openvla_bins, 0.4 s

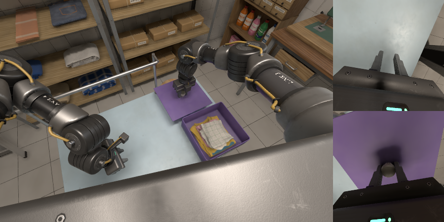R 92 -96 867, 0 50 87, 89 -39 22, 33. L -176 180 606, 16 27 95, 50 81 -31, 30. Base. Head -12 60. Camera 796, 0 -50 -87

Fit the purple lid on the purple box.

132 123 109 128 128 128 54 128 128 128 128 128 128 70 128 128 128 128 128
